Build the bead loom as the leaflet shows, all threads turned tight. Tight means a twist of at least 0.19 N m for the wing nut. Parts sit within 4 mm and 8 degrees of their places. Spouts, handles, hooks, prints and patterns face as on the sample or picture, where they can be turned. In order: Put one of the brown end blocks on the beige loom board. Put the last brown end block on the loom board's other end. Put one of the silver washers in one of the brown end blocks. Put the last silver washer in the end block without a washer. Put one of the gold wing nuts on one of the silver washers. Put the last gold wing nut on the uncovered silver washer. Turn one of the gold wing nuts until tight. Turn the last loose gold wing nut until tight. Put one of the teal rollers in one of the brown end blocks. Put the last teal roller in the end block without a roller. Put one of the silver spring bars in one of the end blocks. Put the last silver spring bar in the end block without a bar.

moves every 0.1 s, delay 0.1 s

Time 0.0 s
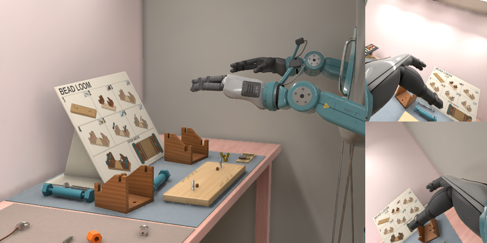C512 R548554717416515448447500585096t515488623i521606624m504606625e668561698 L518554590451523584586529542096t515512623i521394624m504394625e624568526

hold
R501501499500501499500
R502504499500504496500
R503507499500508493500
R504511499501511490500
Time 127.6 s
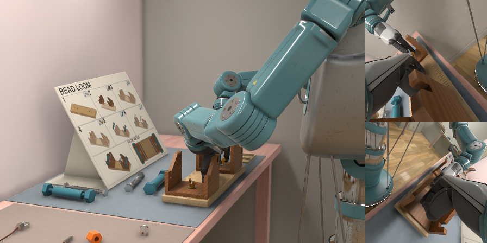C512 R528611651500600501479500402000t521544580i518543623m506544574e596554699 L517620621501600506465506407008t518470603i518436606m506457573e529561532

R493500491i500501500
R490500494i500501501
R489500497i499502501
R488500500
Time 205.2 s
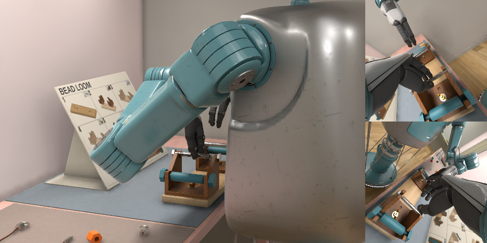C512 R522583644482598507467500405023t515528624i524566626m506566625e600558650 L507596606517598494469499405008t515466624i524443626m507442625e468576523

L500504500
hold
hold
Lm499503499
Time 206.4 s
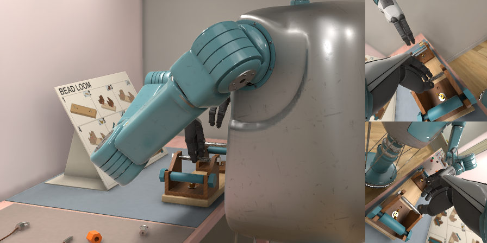C512 R522583644482598507467500405023t515528624i524566626m506566625e600558650 L507598606517598494469500405013t515468625i524441626m507440625e469576523

Lt500503500
Li500495500
hold
hold
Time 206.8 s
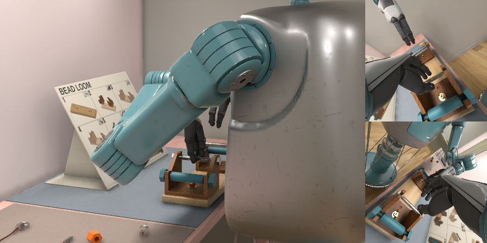C512 R522583644482598507467500405023t515528624i524566626m506566625e600558650 L507598606517598494469500405023t515472625i524434626m507434625e469576523

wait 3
L500495500
L499488500
L499480500
L499475499
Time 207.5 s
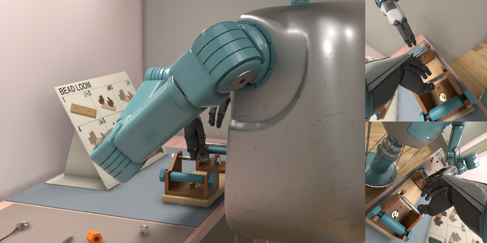C512 R522583644482598507467500405023t515528624i524566626m506566625e600558650 L506593606517598494469500405023t515472625i524434626m507434625e468574524

L501471492
L504468483
R500500500 L508471471
L511477462
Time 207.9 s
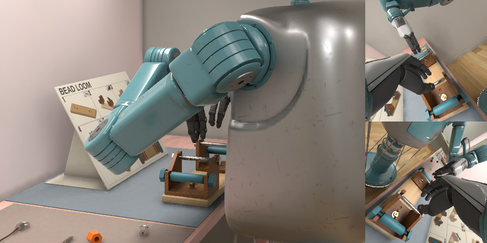C512 R522583644482598507467500405023t515528624i524566626m506566625e600558650 L508581599517598494469500405023t515472625i524434626m507434625e464571524

L511481460
L511484463
L508487472
L506492481499500499500
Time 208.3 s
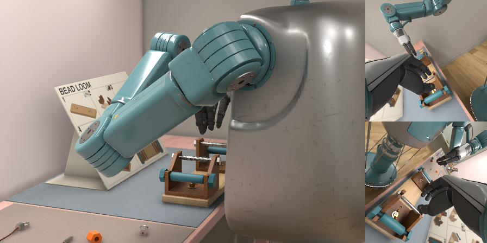C512 R522583644482598507467500405023t515528624i524566626m506566625e600558650 L512574584517598495469500405023t515472625i524434626m507434625e462571519

L503496491
L501499497
hold
hold
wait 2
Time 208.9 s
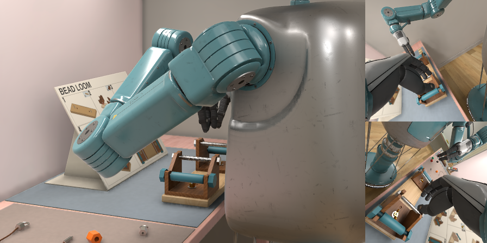C512 R522583644482598507467500405023t515528624i524566626m506566625e600558650 L513573582518598494469500405023t515472625i524434626m507434625e461571518

hold
R505495504
R510489508
R517482513
R523477515
R525475517
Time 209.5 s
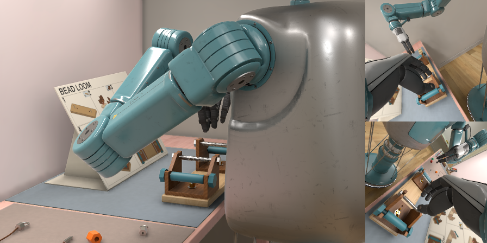C512 R526579647482598507467500405023t515528624i524566626m506566625e603556651 L513573582518598494469500405023t515472625i524434626m507434625e461571518

R523477517
R518482513
R512488509
R506494504
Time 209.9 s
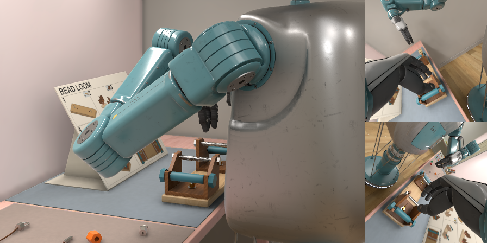C512 R536569654482598507467500405023t515528624i524566626m506566625e609550652 L513573582518598494469500405023t515472625i524434626m507434625e461571518

hold
hold
hold
hold
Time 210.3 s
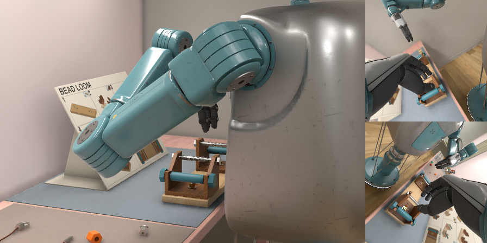C512 R537568654482598507467500405023t515528624i524566626m506566625e609549652 L513573582518598494469500405023t515472625i524434626m507434625e461571518

hold
hold
hold
hold
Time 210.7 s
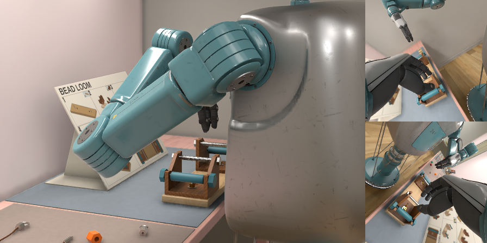C512 R537568654482598507467500405023t515528624i524566626m506566625e609549652 L513573582518598494469500405023t515472625i524434626m507434625e461571518

hold
hold
hold
hold
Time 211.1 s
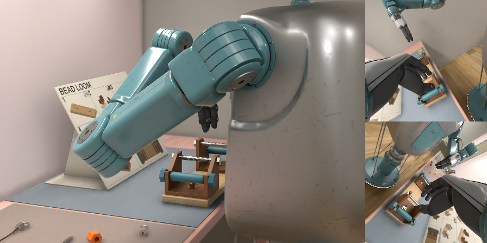C512 R537568654482598507467500405023t515528624i524566626m506566625e609549652 L513573582518598494469500405023t515472625i524434626m507434625e461571518

done
